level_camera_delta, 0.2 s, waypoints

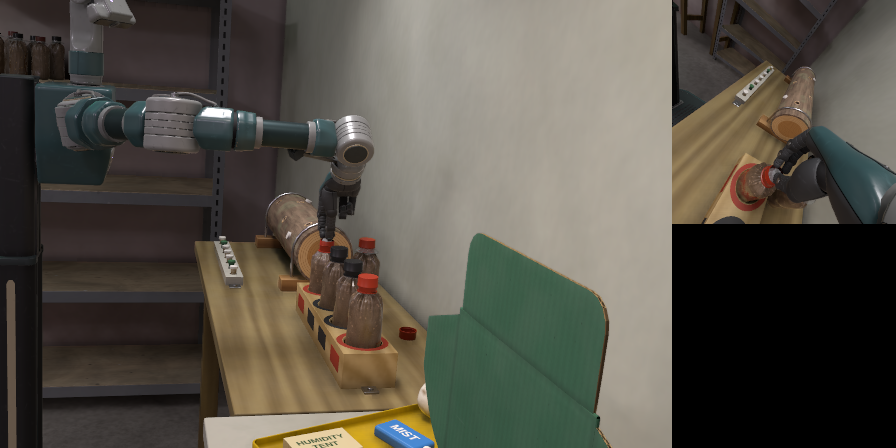R 8 311 1458, 0 100 0, -17 0 99, 4, tips 15 39 124, 24 58 126, 6 57 125, -10 40 66, -22 39 60. Base. Camera 489, 1 20 98, 100 -7 0

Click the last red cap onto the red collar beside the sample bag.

R500502500501501500506t499493501i500502500m500503500r500500500l501500500 B500500500
